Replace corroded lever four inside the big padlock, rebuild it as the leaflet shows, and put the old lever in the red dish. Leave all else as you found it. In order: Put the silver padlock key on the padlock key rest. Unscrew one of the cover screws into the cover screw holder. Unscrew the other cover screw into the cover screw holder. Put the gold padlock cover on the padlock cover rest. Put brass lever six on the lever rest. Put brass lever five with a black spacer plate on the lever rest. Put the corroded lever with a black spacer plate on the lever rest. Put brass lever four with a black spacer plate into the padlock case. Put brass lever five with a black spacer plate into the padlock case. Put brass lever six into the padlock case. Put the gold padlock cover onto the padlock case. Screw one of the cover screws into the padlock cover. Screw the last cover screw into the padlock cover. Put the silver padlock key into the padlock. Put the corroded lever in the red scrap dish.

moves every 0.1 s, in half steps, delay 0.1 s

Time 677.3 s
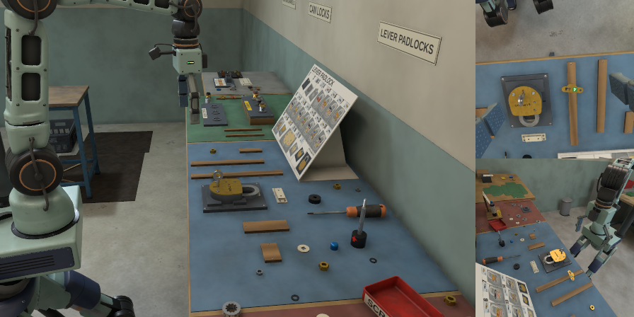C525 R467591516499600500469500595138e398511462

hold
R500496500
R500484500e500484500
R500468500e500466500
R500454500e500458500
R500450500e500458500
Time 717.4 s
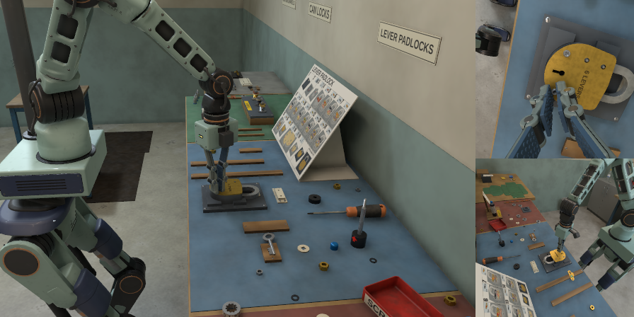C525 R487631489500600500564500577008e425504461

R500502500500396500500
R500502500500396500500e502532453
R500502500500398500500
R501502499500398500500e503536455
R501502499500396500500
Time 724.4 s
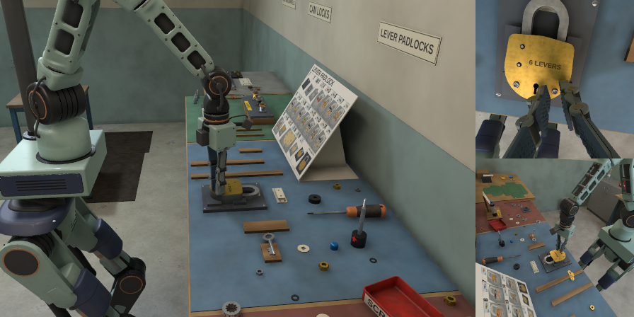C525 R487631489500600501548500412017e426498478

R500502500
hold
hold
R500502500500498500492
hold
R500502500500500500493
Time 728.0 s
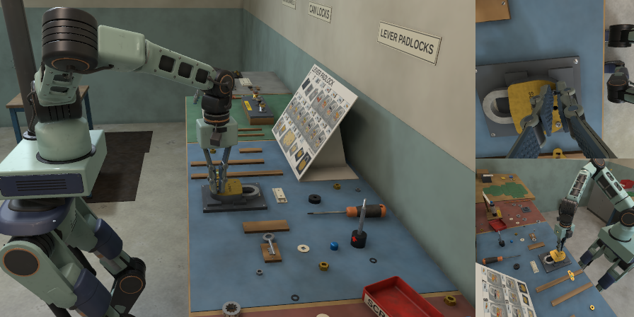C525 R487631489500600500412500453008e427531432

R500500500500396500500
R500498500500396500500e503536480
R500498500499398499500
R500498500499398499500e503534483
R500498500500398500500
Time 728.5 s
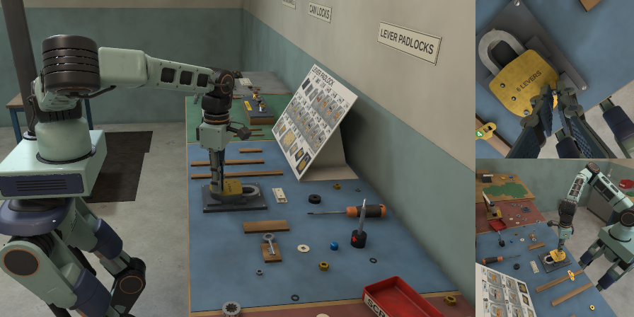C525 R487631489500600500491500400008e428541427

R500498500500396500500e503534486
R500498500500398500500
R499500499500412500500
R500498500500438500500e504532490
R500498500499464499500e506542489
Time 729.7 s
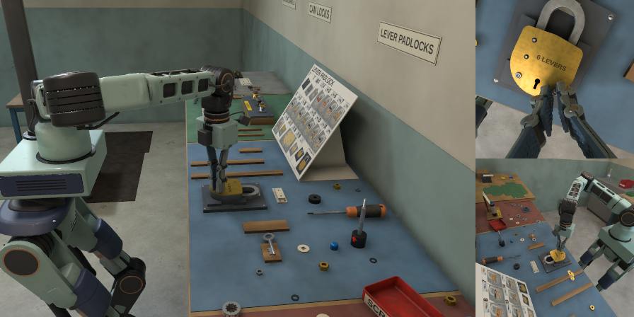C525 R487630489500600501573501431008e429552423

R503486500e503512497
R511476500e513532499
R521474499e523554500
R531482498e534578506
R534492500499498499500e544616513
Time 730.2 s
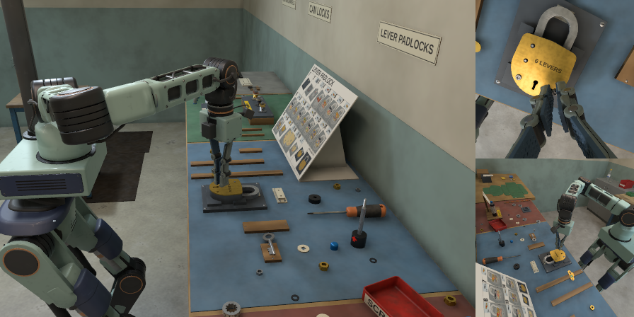C525 R491625489500600501573501431008e433564423

R530498502
R517502497499502501500
hold
hold
hold
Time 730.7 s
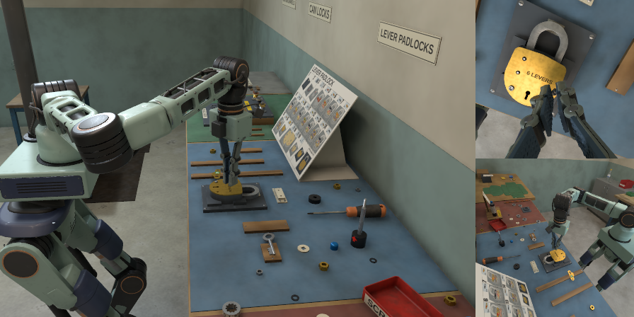C525 R495625489500600500573501431008e438573425

R524500507499508499500e518512513
R554500515500516500500e534484526
R580500522500524500500e545452540
R599498524500532497500e554460553
R607500527501534499500e561486563
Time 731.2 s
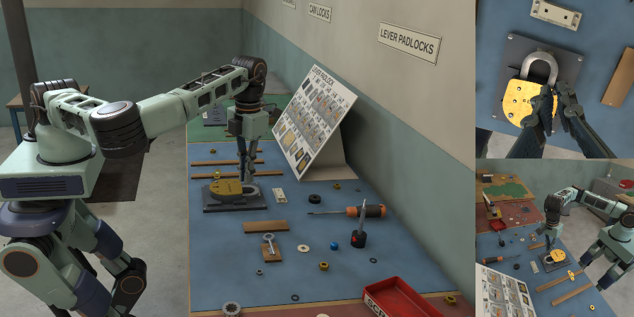C525 R512625493500600500559500419008e448568434

R604502527501532499500e564498569
R580522522500524497500
R556542515500518497500
R530550508
R510548502
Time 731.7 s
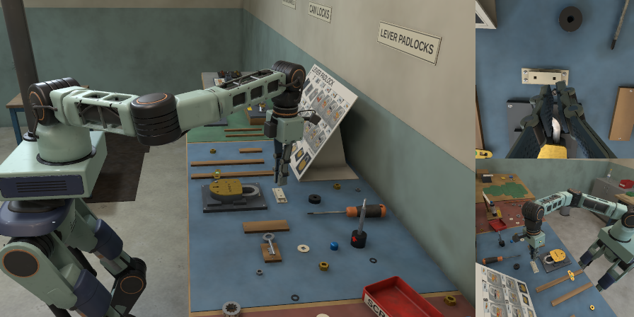C525 R531633498499600501542501409008e459570447

R500530500500500497500e497520494
hold
hold
hold
R500506500
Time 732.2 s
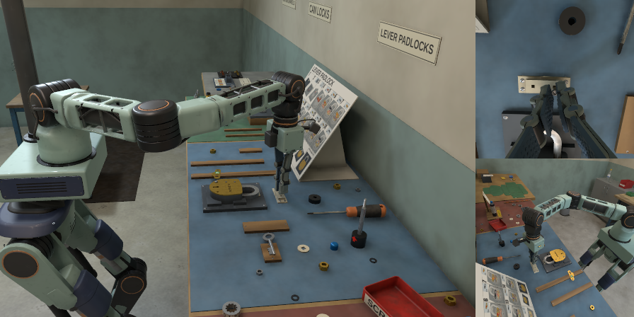C525 R531636498500600501542500409008e459572446

R501510501
R501508501
R501506501
R500508500
R500510500
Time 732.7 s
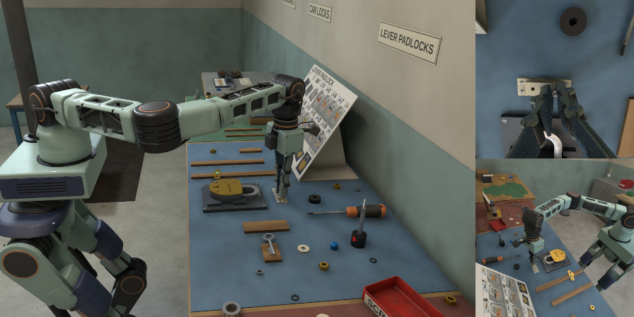C525 R531638498500600501542500409008e459573446

hold
hold
hold
R500500500500500500510
hold
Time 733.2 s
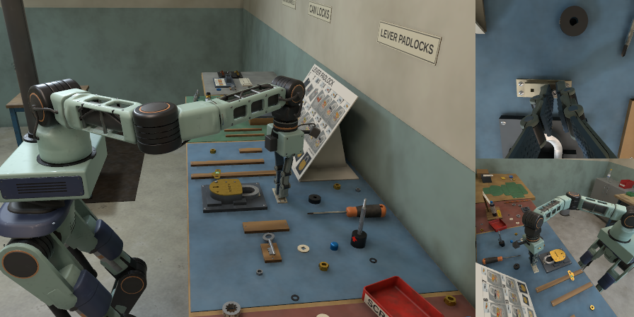C525 R531639498500600501542500409010e459574446

hold
hold
hold
hold
hold
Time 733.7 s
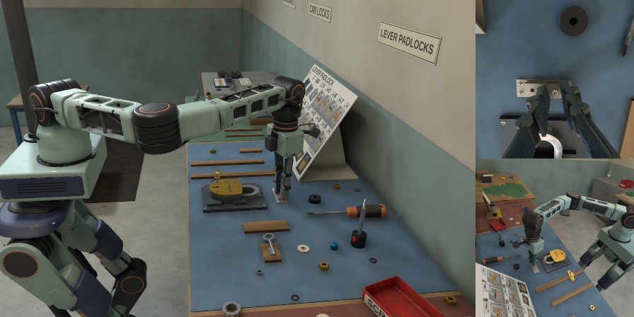C525 R531639498500600501542500409018e459574446

hold
hold
R500490500
R500476500
R497452500
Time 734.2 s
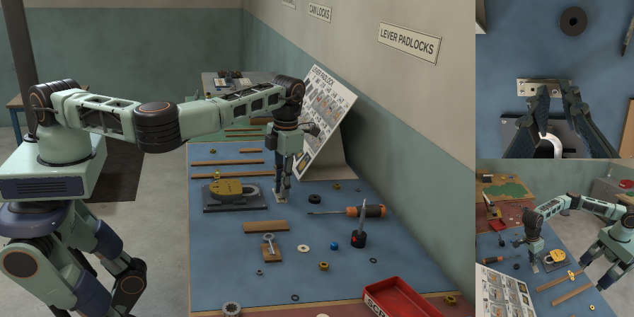C525 R531636498500600501542501409018e459572446

R497436500500506500500e497466503
R490442501500532500500e499476501
R483460503500562500500e496482496
R477482502500584500500e489482489
R472496502501598501500e485486484
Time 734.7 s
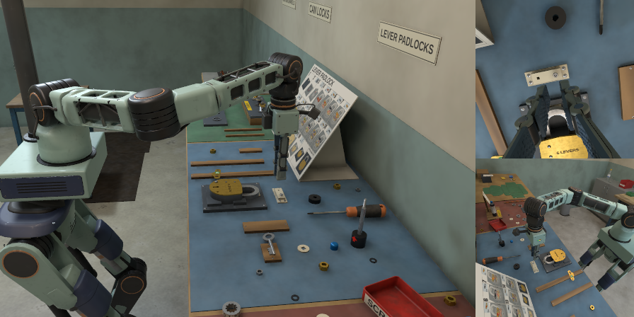C525 R527624498501600500501500400018e457565445

R470500504501606501500e485490484
R470500504501606501500e486490486
R470500504501608501500e485488484
R470500501501606501500e483488483
R472500502501604501500e487490487
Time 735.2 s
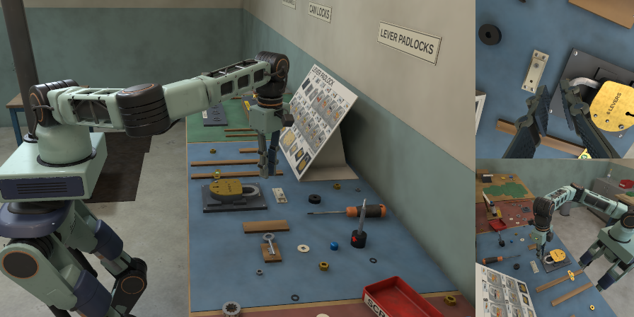C525 R518624499500600500411500454018e453562441

R470502504501608501500e485486487
R470502504503608500500e483484486
R469500502501606501500e483480488
R472500502501606501500e485480490
R472500502501606501500e485482490
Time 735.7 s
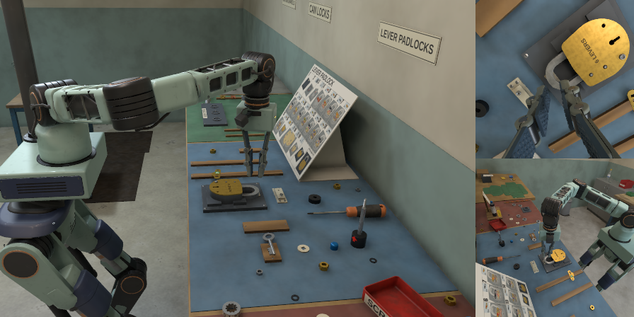C525 R510624500501600500414500551018e449557437

R470500504501608501500e482476490
R470500504501606501500e482472493
R470500504501606501500e480470494
R470500501503606500500e479472493
R470500504503606500500e479470495
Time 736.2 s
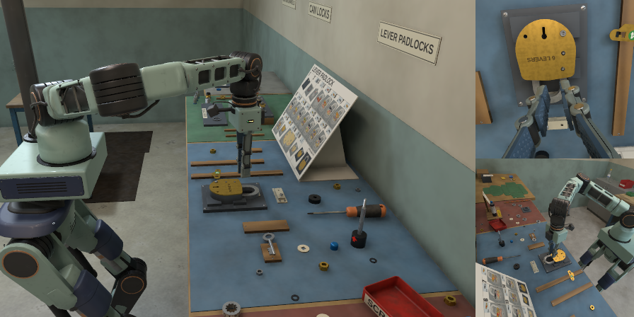C525 R503624501501600500488500599018e443550435

R472500502501606501500e480464500
R470500504501606501500e480464500
R470500504501606501500e479462501
R469500502501606501500e476460504
R470500504501606501500e476458507
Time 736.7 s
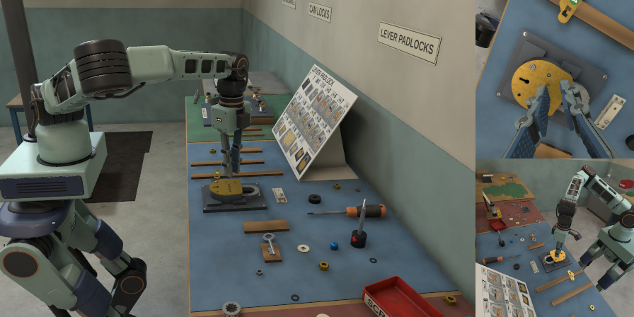C525 R494624502500600500578500563018e438539436

R470500504501608499500e476456510
R472500502500608500500e473452512
R472502502501604501500e476452518
R475506502501598501500e474444528
R482514501503568500500e480446534
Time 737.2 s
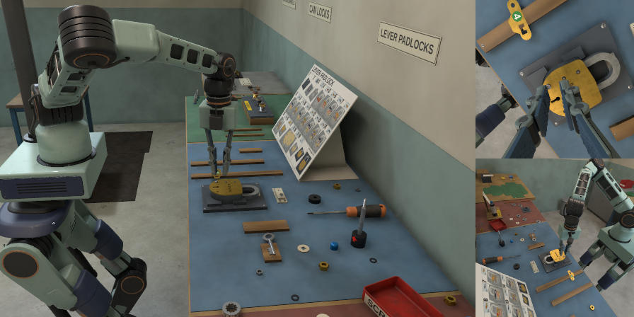C525 R486625502500600500593500463018e431525441

R490522501500532500500e491462531
R497516500500512500500e498482518
hold
hold
R500500500
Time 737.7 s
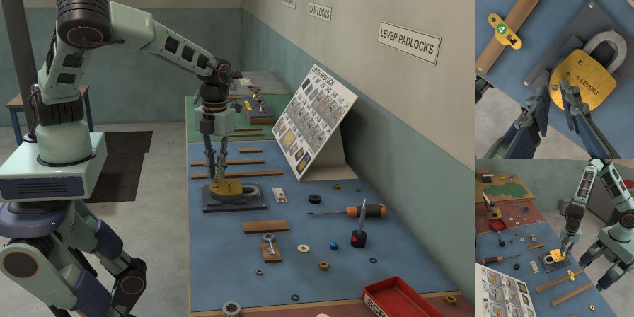C525 R485628502500600500589500455018e429520445

R500502500500500500495e508490500
R500510500e510488504
R500518500e508492509
R499518499e504496510
R499510499500498500500e503492511
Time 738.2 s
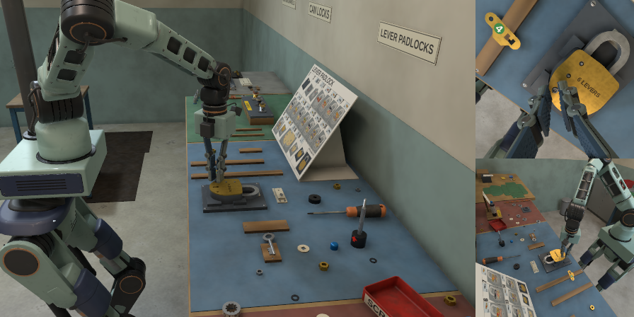C525 R485631502500600500589500454013e431518447

R500506500e500494508
hold
hold
hold
R500502500500500500494
hold
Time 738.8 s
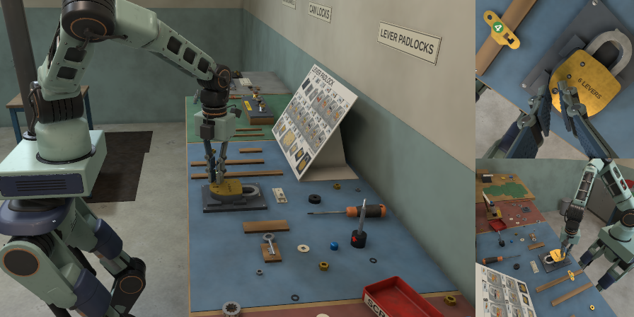C525 R485631502500600500589500455012e431517448

hold
hold
R500502500500492500500e500494506
R500500500500476500500e497488511
R500500500500450500500
